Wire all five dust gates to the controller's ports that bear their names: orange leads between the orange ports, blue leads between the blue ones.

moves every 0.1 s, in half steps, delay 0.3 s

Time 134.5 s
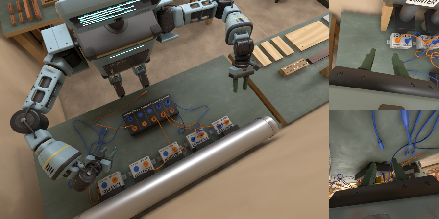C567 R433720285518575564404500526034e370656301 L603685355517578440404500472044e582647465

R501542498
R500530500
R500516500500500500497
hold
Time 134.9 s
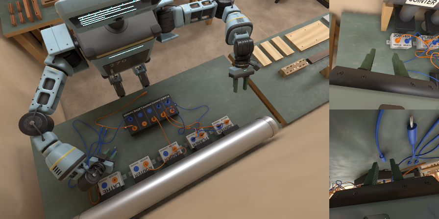C567 R433731285517574565403500525030e374660301 L603685355517578440404500472044e582647465

hold
R500506500497500500472
hold
hold
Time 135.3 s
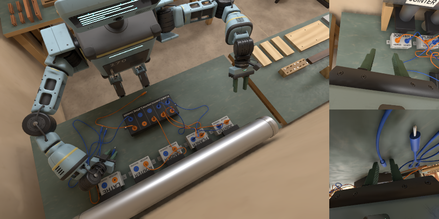C567 R433733285517574565403499525028e375663301 L603685355517578440404500472044e582647465

hold
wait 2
R502496501
R502484501
R502460501
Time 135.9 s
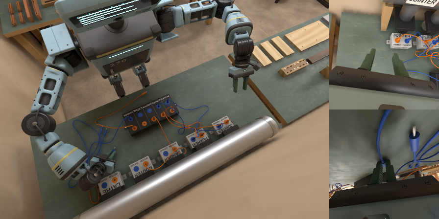C567 R433733285516574565403499525010e375662301 L603685355517578440404500472044e582647465

R504440501498498499500
R516426499491496495500
R533424500480494490500
R557426498465490483500e483448502
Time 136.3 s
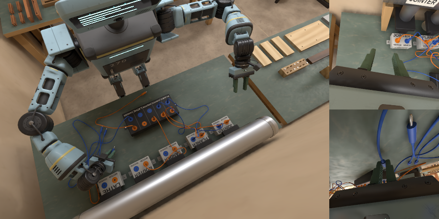C567 R433727285517575564403500525010e373660301 L603685355517578440404500472044e582647465

R578430497453486479500e494446501
R595432495442482478500
R605436492434478477500
R609442490429476481500
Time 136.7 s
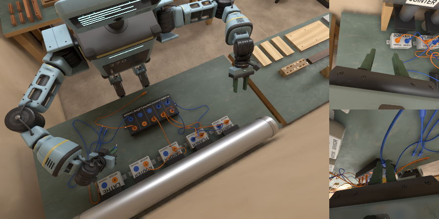C567 R443712284521584550403513518010e369651301 L603685355517578440404500472044e582647465

R613450488427476484500
R615462488424474487500e564452496
R614476487423474491500
R611496490422476496500
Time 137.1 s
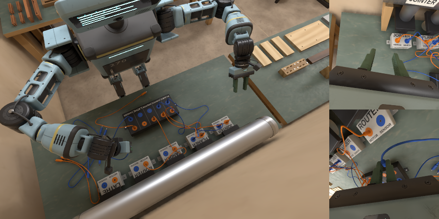C567 R465698283530595508405531489010e373641301 L603685355517578440404500472044e582647465

R607516492423478499500
R592540495433482501500
R572556498446488501500
R547564498463494502500
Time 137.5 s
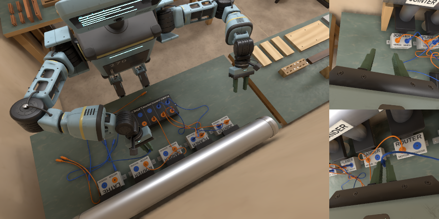C567 R490695281538585463413520456010e390632300 L603685355517578440404500472044e582647465

R525560497479498501500
R508548496
R501532498497500500500
R498516499
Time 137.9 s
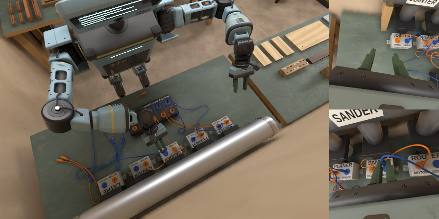C567 R504706281543568440417502444010e409638301 L603685355517578440404500472044e582647465

hold
hold
hold
R502506501
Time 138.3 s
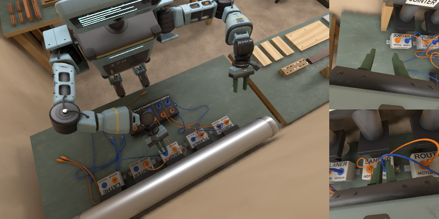C567 R504712281543566438417501444010e412643301 L603685355517578440404500472044e582647465

R504514501500500503500
R504518501
R504520501
R502520501
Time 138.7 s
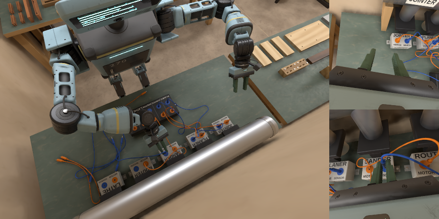C567 R505713281542566438417501444010e412644301 L603685355517578440404500472044e582647465

R500518500
R501512498
R498512499
hold
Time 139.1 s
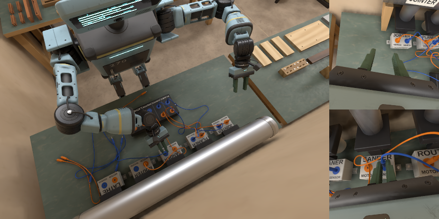C567 R505717281542567438417500444010e414647302 L603685355517578440404500472044e582647465

hold
hold
R498514499
R498522499
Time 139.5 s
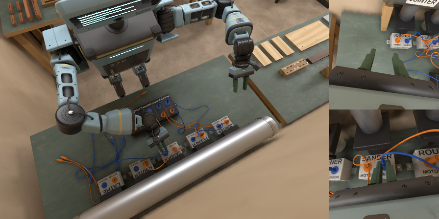C567 R505718281542566438417500444010e414648302 L603685355517578440404500472044e582647465

R498528499
R498532499
hold
R498520499
R498510499
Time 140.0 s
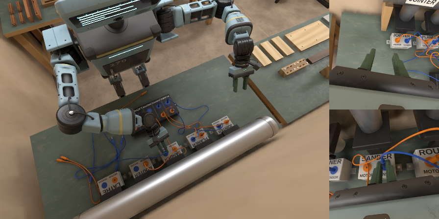C567 R505720281543565438417500444010e414649302 L603685356517578440404500472044e582647465

R497502500
R497500500
hold
hold
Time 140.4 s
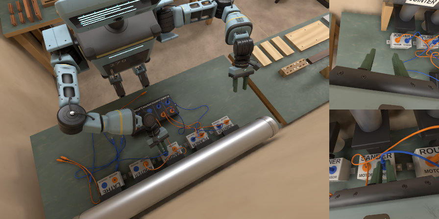C567 R505720281543565437417500444010e414649302 L603685356517578440404500472044e582647465

hold
R498500499499502502516
hold
hold
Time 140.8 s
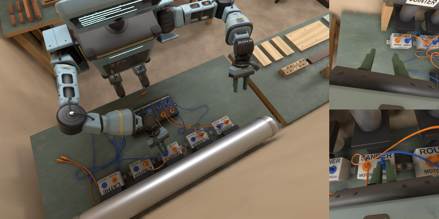C567 R505720281542567438417500443010e414649302 L603685355517578440404500472044e582647465

R502500501
hold
hold
R499500502
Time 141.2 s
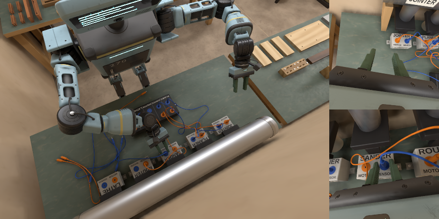C567 R505720281541566438417499444026e414649302 L603685355517578440404500472044e582647465

R496496505
R491486511
R488468519
R484452523503500500503
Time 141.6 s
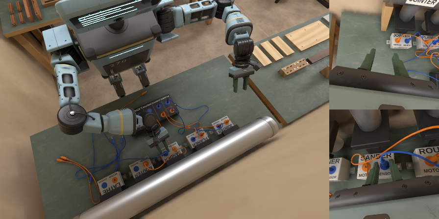C567 R505720282541567438417499444026e414649302 L603685355517578440404500472044e582647465

R484432521506500499500e476448499
R481422515510500500504e473436502
R469430511526504502500e453444499
R453450512546508503506
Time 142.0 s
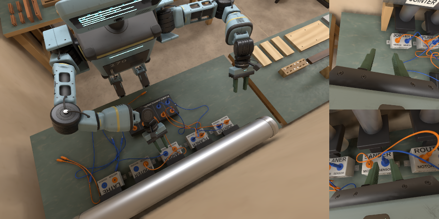C567 R502712286541567439417500444029e412644301 L603685355517578440404500472044e582647465

R433472514563512503500
R420490519575514505505
R415502525579516508500
R411506530581516512503
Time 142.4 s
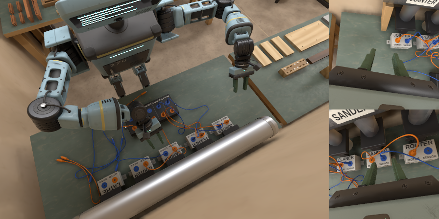C567 R494698288538581455415512449038e402633301 L603685355517578440404500472044e582647465

R410512532581518517500
R408514530581518520500
R407518529580518524500
R408522525578516527500e477542500
